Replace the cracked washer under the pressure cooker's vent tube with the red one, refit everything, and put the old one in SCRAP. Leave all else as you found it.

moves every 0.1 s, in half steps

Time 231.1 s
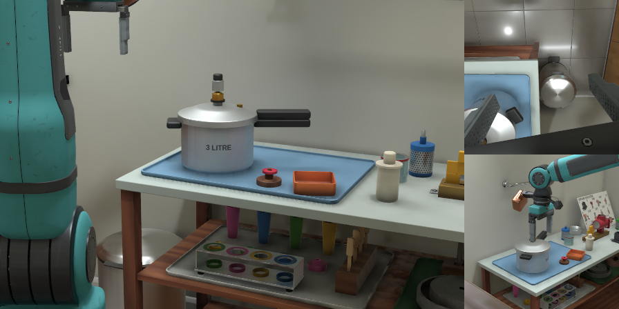C516 R434556627500600500402500519110

R499498498500500500460
R510500502503500501460
R527502508506500503460
R554508517514500506472
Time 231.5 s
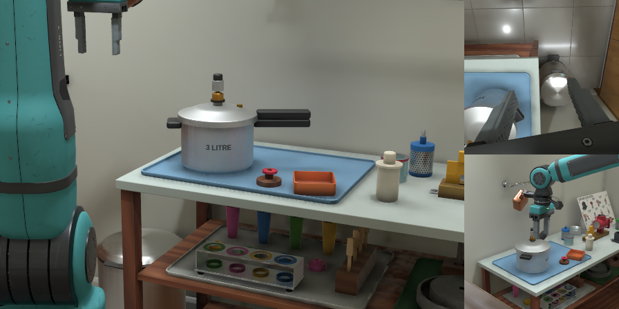C516 R437556628499600502402498519052

R582512527524498508500
R598514532533496507500
R604516536539494506500
R604514538542492503500
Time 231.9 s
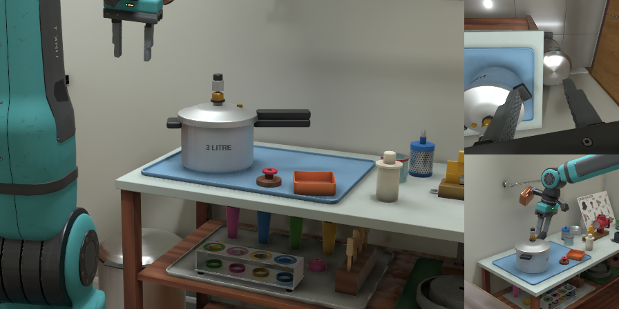C516 R454559634493597522402490515052

R599514538543490500500
R596512537544488497500
R594512537545488495500
R596512536545490490500
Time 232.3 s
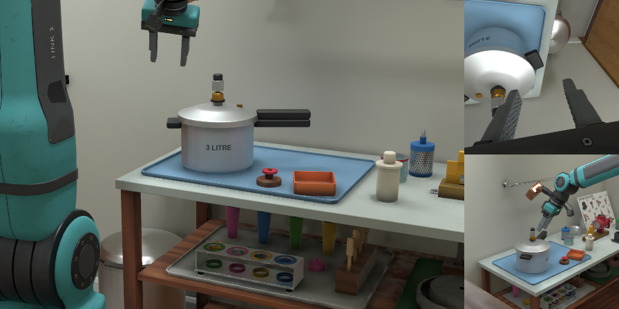C516 R472562641492588547401488504052

R598514537544492488500
R601516537540494486500
R603520541537496485500
R585520537531496486500
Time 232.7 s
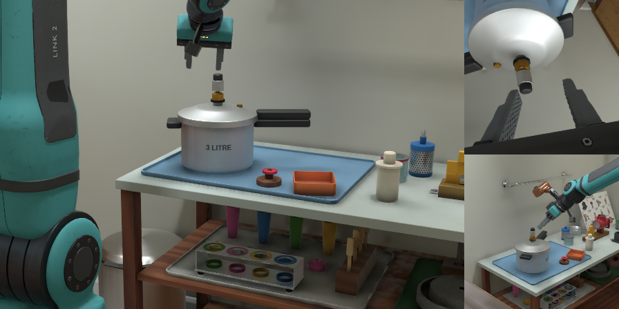C516 R491566649496574567400496498052

R563518530521498489500
R535510520512500493500
hold
R501500502
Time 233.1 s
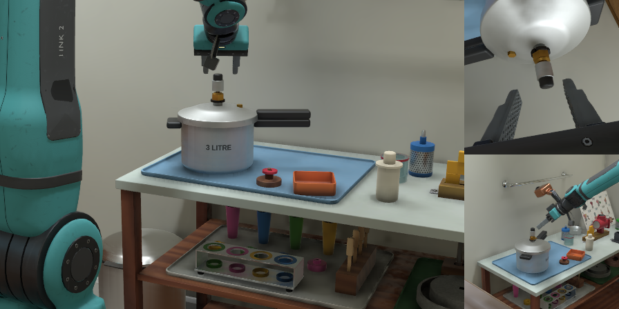C516 R497568652498569573400500498052

hold
hold
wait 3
R496494497
hold
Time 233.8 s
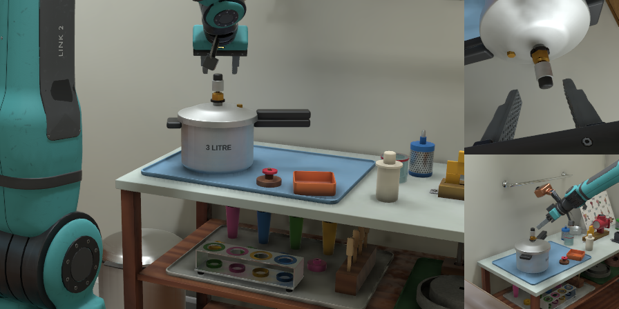C516 R497568652498569573400500498052

hold
hold
R499500503
R498512513500498500500
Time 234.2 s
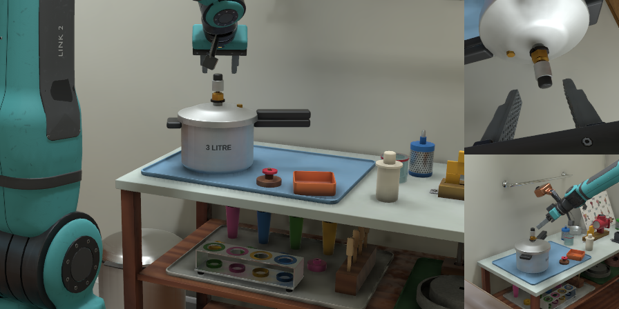C516 R497568652498569573400500498052

R496524527500496500500
R495540541
R495546546500496500500
R496540540
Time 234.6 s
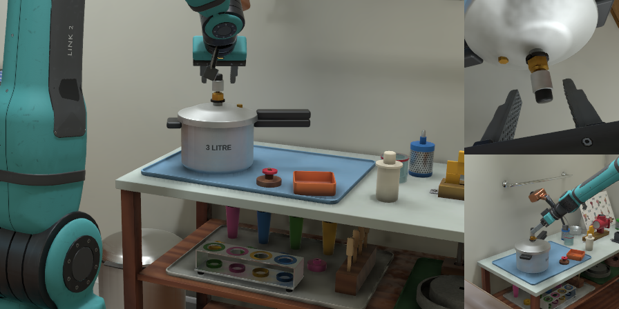C516 R496575660496569572400500495052

R497528529
R496512514502498499500
hold
hold
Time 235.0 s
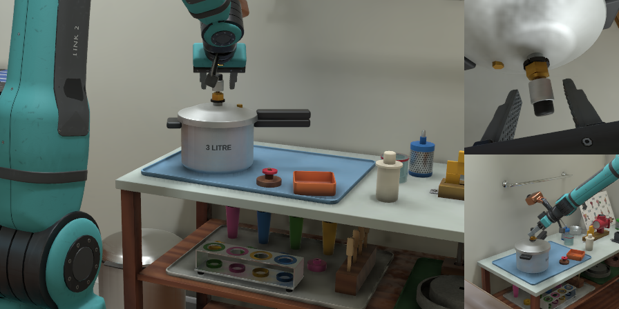C516 R496578663496569573400500494052

hold
hold
R500498500500500500469
hold
hold
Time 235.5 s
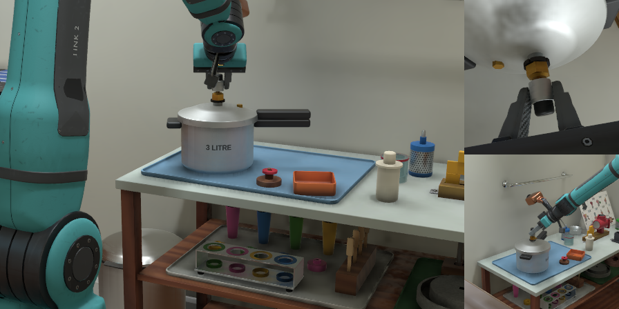C516 R496578663496569573400500494025

hold
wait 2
R499480498
R499462498
R498444496
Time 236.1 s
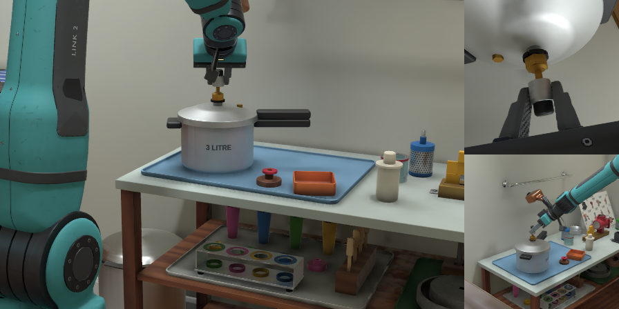C516 R496574663496569573400500494026

R499444494
R504460478500502500500
R508484455500504500500
R514514427500508500500
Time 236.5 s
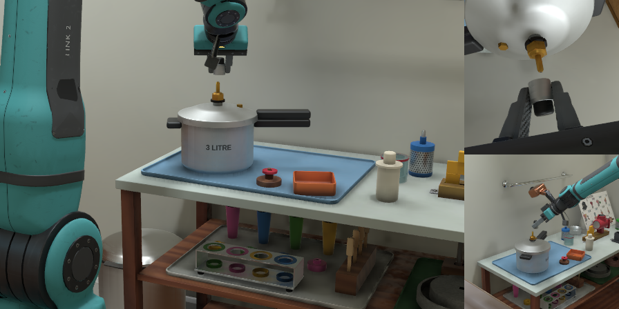C516 R497569658497569573400500496026

R518538409500510500500
R520556401500510500500
R520568401500510500500
R520576408500510500500
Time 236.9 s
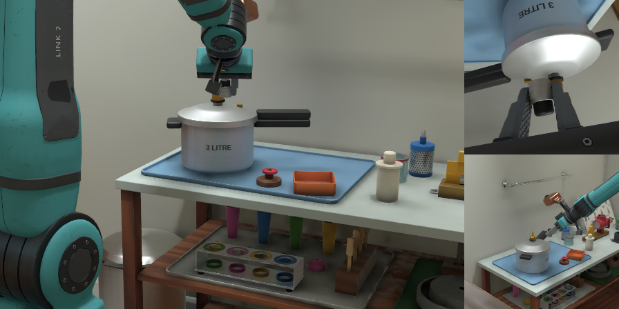C516 R501580640501568573400500502026

R518582418500510500500
R511586443
R506590468
R501602488
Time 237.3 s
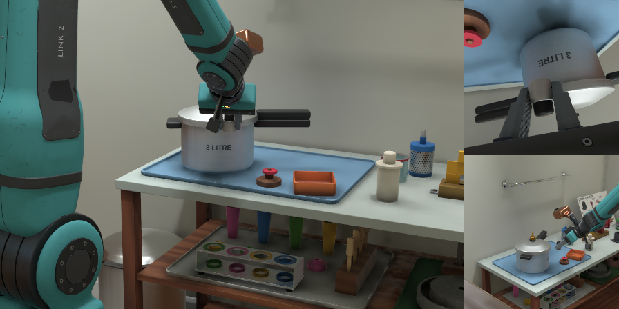C516 R503596631504568573400500506026

R501612497
R501612502
R500602504
R501576511
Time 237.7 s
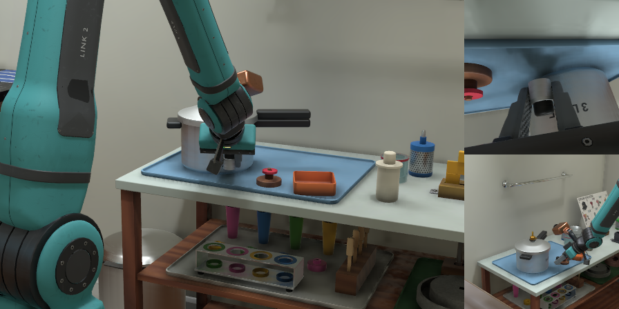C516 R503616631504568573400500506026

R501550515
R500524513
hold
hold
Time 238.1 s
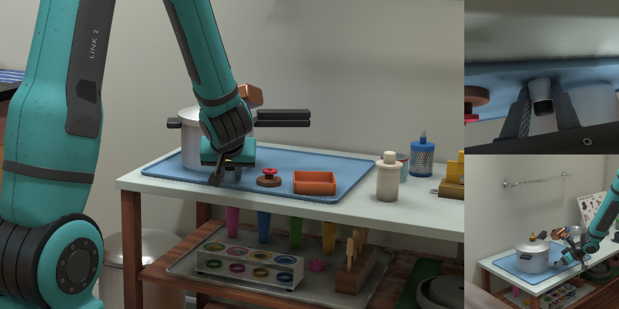C516 R503622633504568573400500506026

R499496498
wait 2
R499502498
R499506498
R499510498
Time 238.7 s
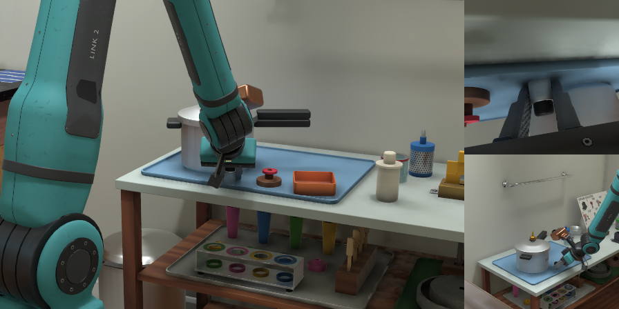C516 R503622633504568573400500506026

R499498498
hold
hold
hold
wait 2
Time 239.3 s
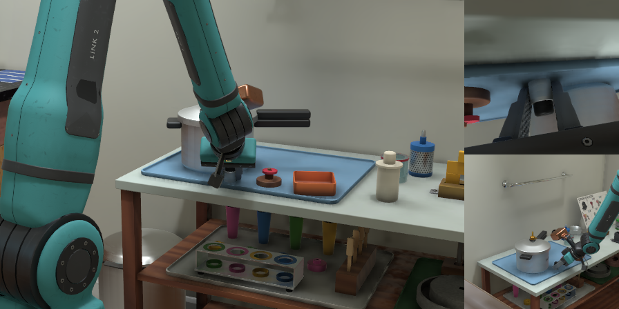C516 R503622633504568573400500506026

R497498499500500500518
hold
hold
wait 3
R500480500
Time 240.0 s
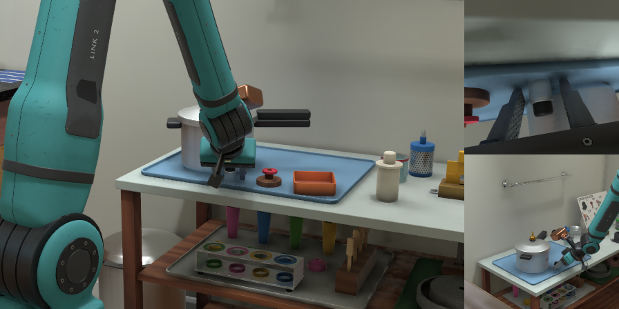C516 R503622633504568573400500506044

R500462500
R499444498
R498438496
R501434488
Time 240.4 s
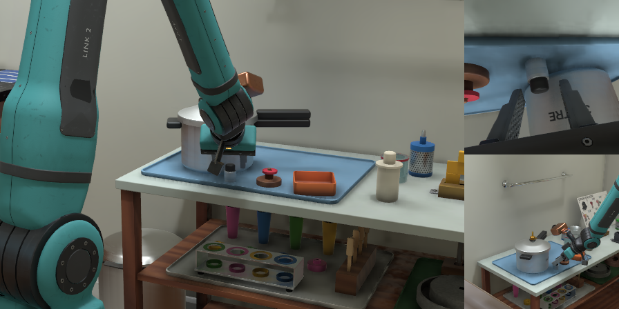C516 R503614633504568573400500506044

R503430480499502498495
R501418481
R499406489498502501500
R499408494495506507500
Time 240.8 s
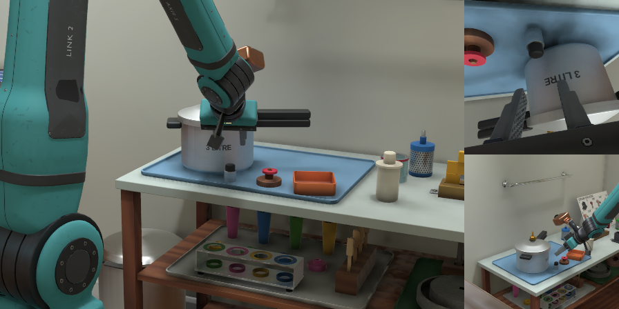C516 R503600630505569572400500506039

R499422498490510512500
R497440504485514515500
R495450512482516516500
R493458517480518517500
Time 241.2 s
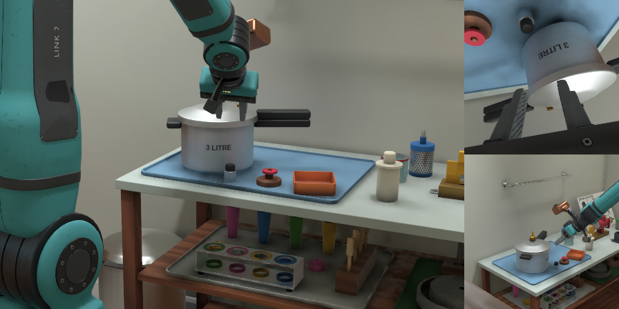C516 R503588631504575566401492514039

R491462523479520520500
R492462527476522519500
R492464531474524520500
R491466534474526518500
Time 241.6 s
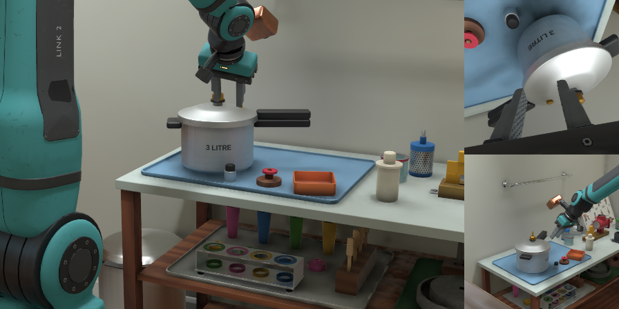C516 R502581636502584554406483529039

R491468534474528518500
R489468535473530517500
R489470535472530515500
R488472538471530513500
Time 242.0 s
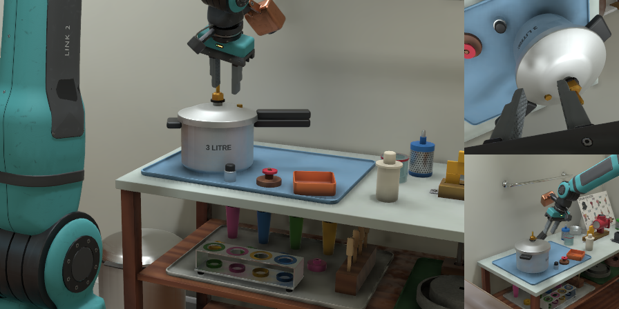C516 R500576643500593538415480549039

R488474538470530511500
R487474541472532510500
R487476545472532508500
R487480548471532506500
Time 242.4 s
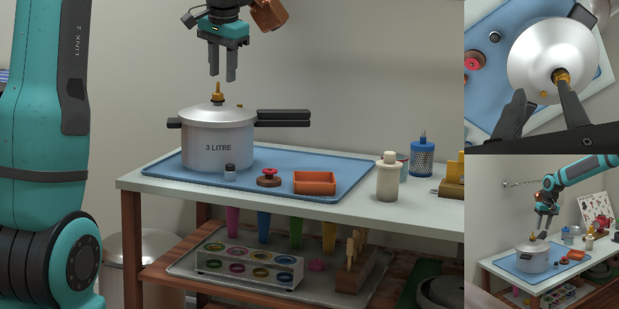C516 R498572649500598522426485566039

R487494552472530503500
R486506550474528502500
R490518537479522500500
R494522519485516501500
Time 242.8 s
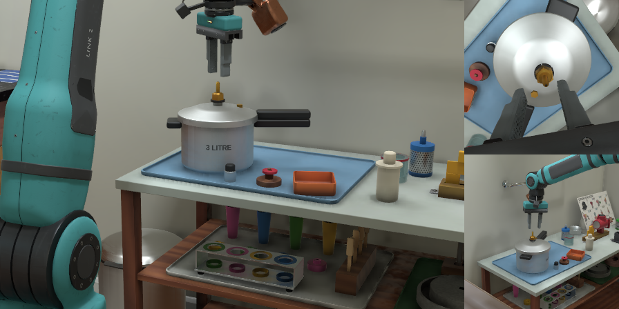C516 R496572660500600503442497582039

R497516504
R499508498
hold
hold
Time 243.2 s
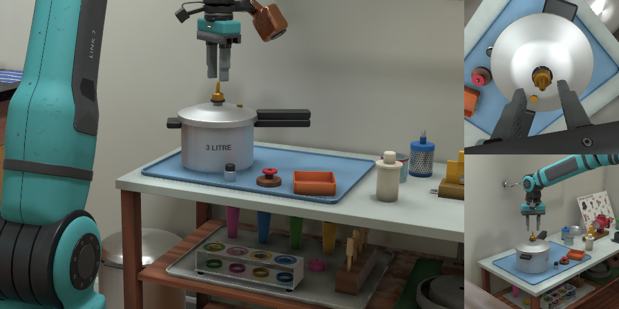C516 R496574660500600500445500584039

R498510501
R498526501
R498542501
R499546498
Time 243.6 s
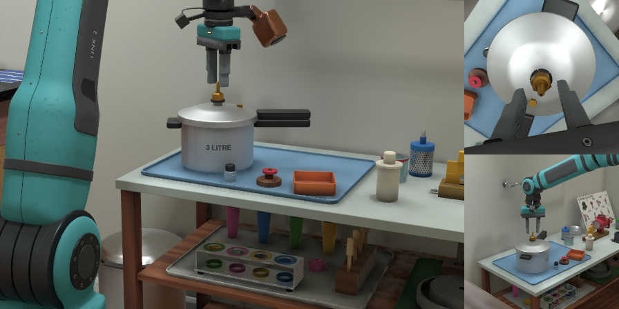C516 R496579661500600500445500583039

R499540498
R499528498
R499514498
hold
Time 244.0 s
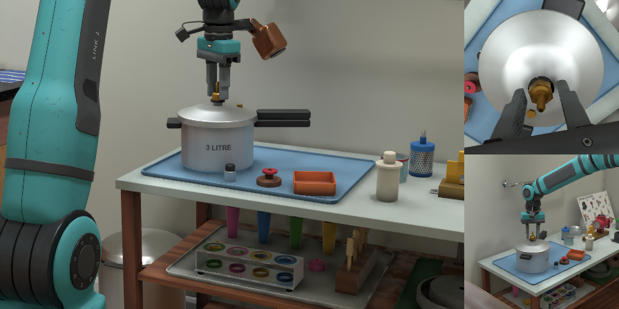C516 R496585661500600500445500583039

hold
hold
R499498498499502498481
hold
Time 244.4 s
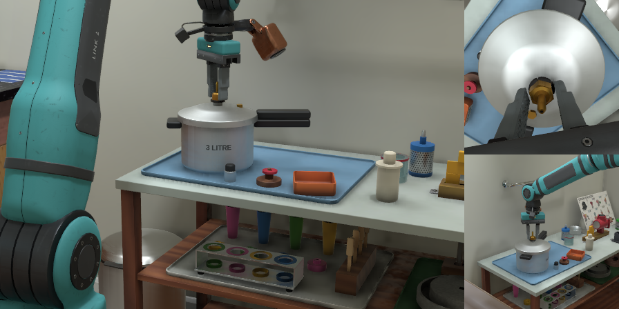C516 R496585661500600500446500584025

hold
hold
R499498498500494500500
R499498498500486500500
R499498498500474500500
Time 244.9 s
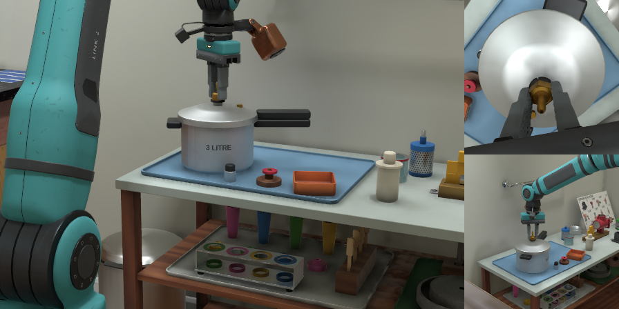C516 R496585661500600500443500582025

R500498500500464500500
R500498500500456500500
R500498500500454500500
R499498498500462500500
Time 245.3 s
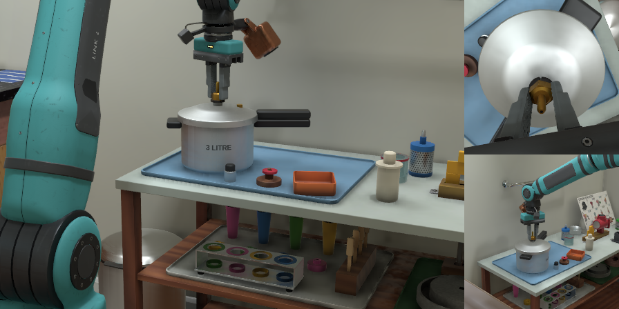C516 R496585661500600500424500565025

R499498498500478500500
hold
hold
hold
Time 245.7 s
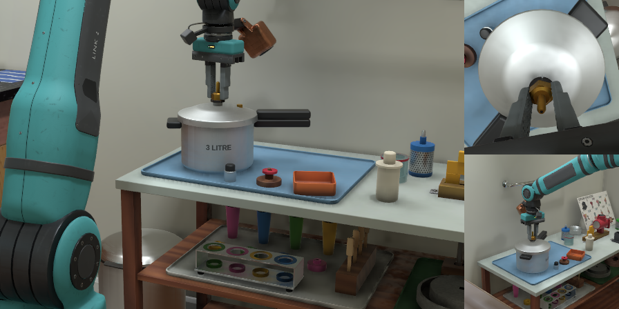C516 R496585661500600500418500557025

R499498498500456500500
R499498498500412500500
R499498498500380500500
R499498498500376500500
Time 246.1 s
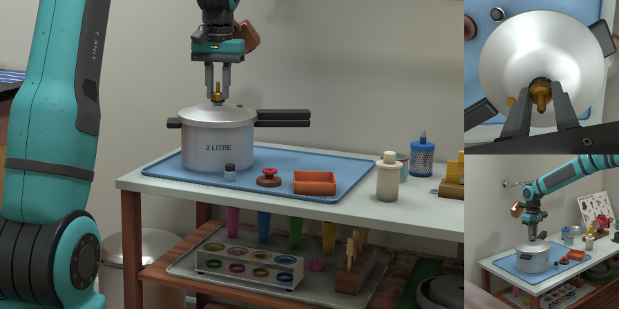C516 R496585661500600500401500516025

R499498498500376500500
R499498498500376500500
R499498498500376500500
R499498498500376500500
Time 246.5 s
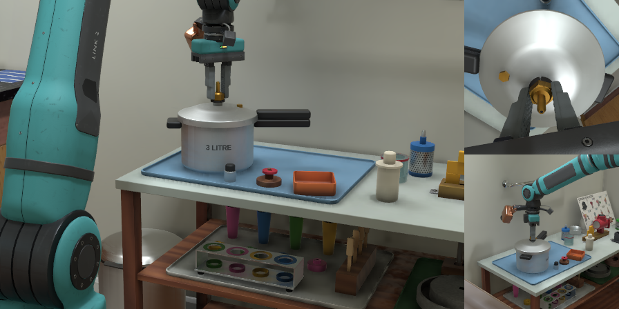C516 R496585661500600500420500440025

R499498498500376500500
R499498498500376500500
R499498498500376500500
R499498498500376500500
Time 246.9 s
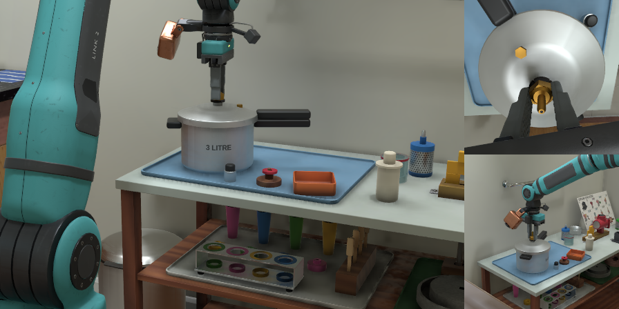C516 R496585661500600500487500401025

R499498498500376500500
R499498498499376498500
R499498498499376498500
R499498498500384500500
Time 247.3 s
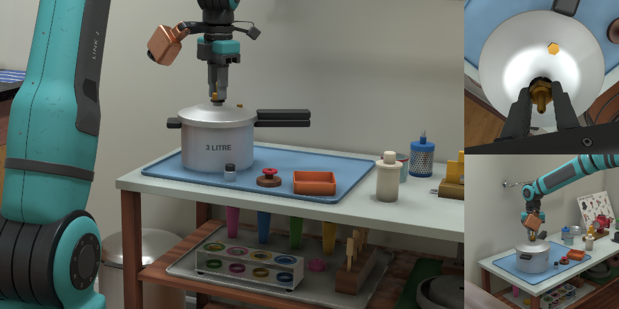C516 R496585661500600500562500422025

R499498498500420500500
hold
hold
hold
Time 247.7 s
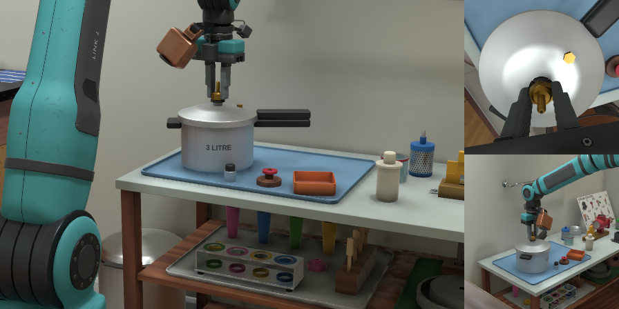C516 R496585661500600500585500448025

R499498498500500500511
hold
hold
hold
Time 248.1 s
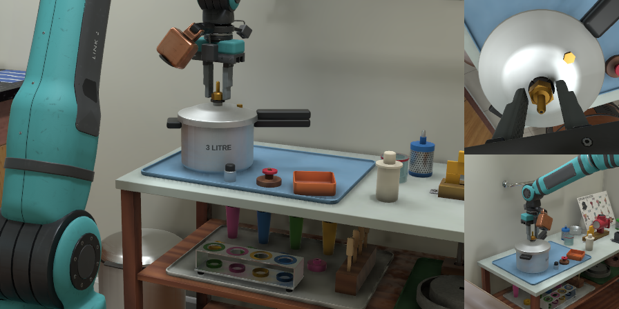C516 R496585661500600500585500448036

R500496500500508500500
R500496500500544500500
R499498498500586500500
R499498498500616500500
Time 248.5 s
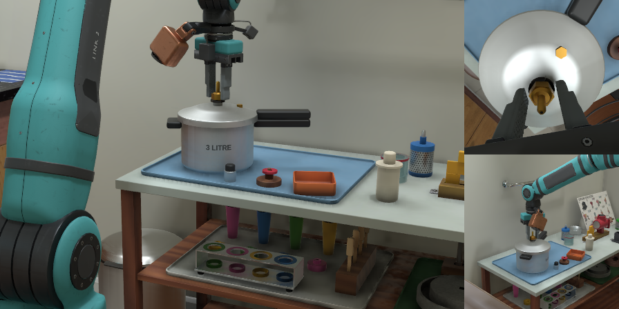C516 R496585661500600500563500422036

R497498499502624499500
R497496499502626499500
R499496498500626500500
R499496498500626500500
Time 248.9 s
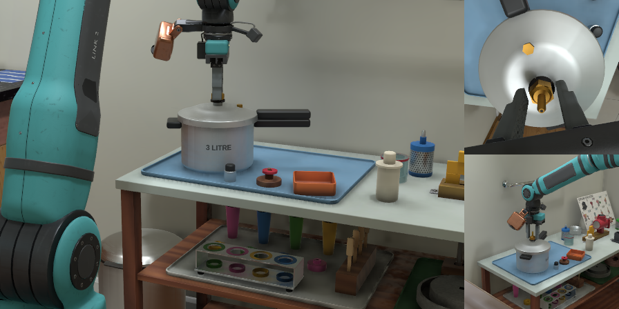C516 R496585661500600500487500401036

R499498498500624500500
R499498498502624499500
R499498498502624499500
R499498498502624499500
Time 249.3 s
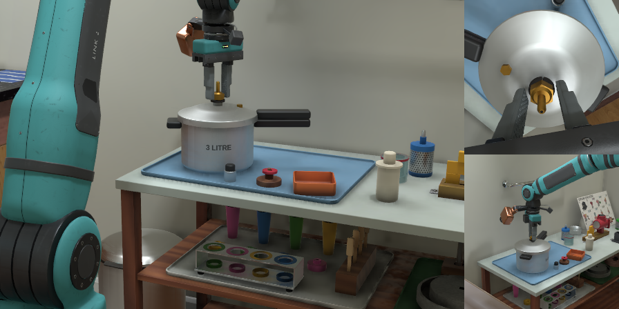C516 R496585661500600500419500441036

R499498498500624500500
R499496498500624500500
R499496498502626499500
R499496498502626499500
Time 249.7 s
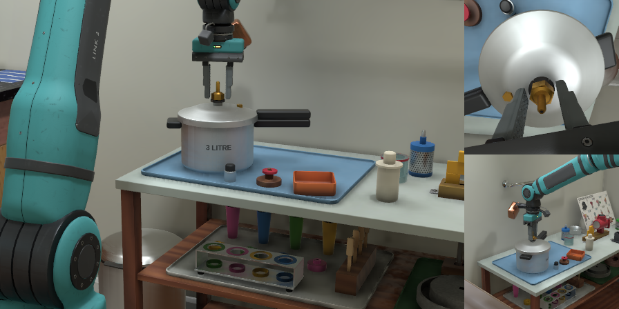C516 R496585661500600500401500517036

R499498498502624499500
R500498500500624500500
R498498501499624498500
R497498499499624498500
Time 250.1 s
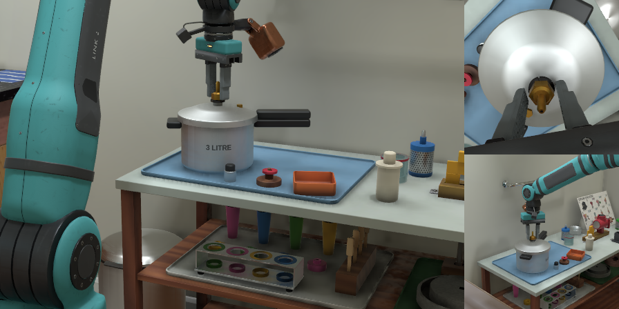C516 R496585661500600500444500583036

R499498498500624500500
R499498498500624500500
R499496498500626500500
R497498499500626500500
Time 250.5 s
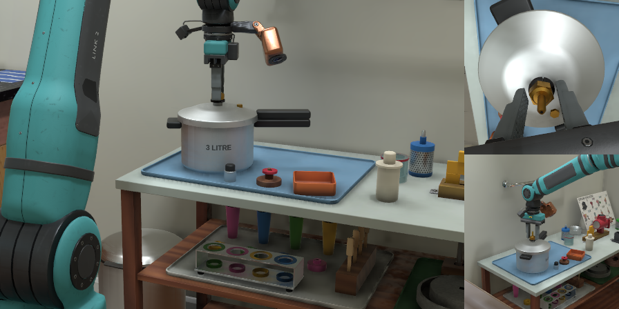C516 R496585661500600500521500598036

R499496498500624500500
R500498500500624500500
R500498500500618500500
R499498498500580500500
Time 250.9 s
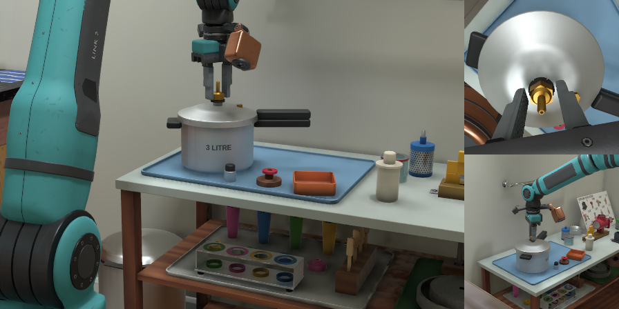C516 R496585661500600500583499555036

R499496498498538501500
R499496498
hold
hold
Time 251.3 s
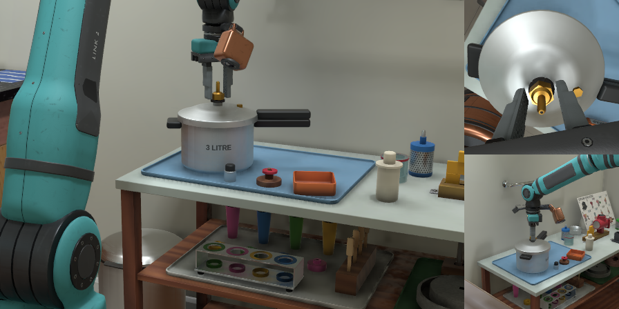C516 R496585661500600499588500548036

R499498498502498499485
hold
hold
R499498498500500500500
R499498498500494500500
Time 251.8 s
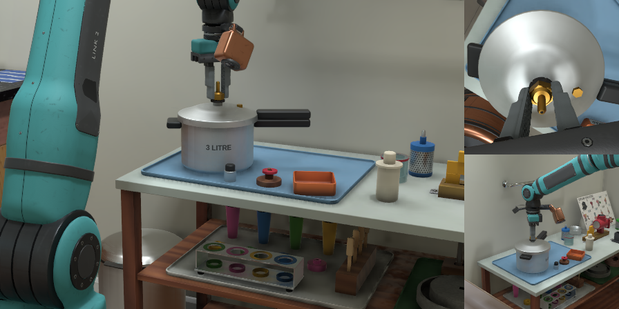C516 R496585661500600500588500548025

R499496498500456500500
R499496498500412500500
R499496498500384500500
R499496498500376500500
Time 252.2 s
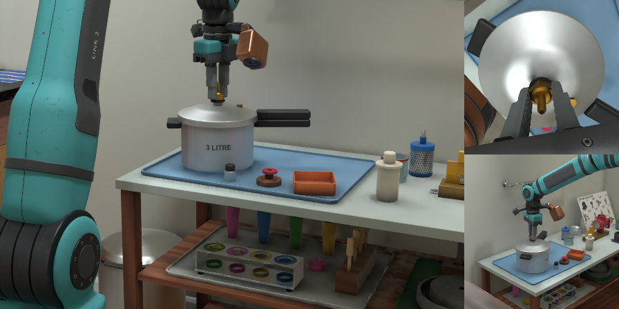C516 R496585661500600500558500581025

R499496498500376500500
R499496498500376500500
R499494498500376500500
R499494498500376500500
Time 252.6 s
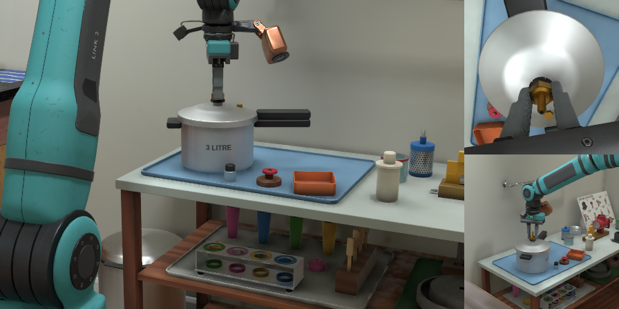C516 R496585661500600500482500598025

R499494498499374498500
R499494498499374498500
R499494498499376498500
R499494498499376498500
